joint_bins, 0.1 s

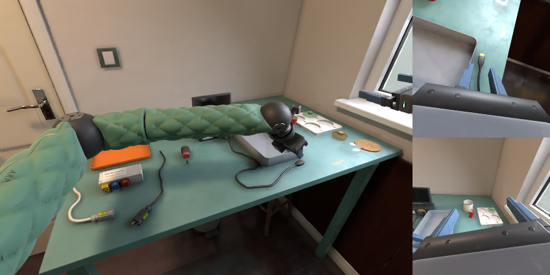R joints 7 45 46 132 -125 70 -13, 578 -645 298, 100 -6 -7, -3 -94 35, 110. L joints 89 -1 -88 97 -110 56 30, 617 -441 74, 18 -62 -76, -96 -27 -1, 35. Torso joints 558. Camera 148 -27 460, 84 -19 -51, -22 -98 0

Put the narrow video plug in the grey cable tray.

128 128 128 128 128 128 128 255 128 125 126 126 124 130 131 78 128
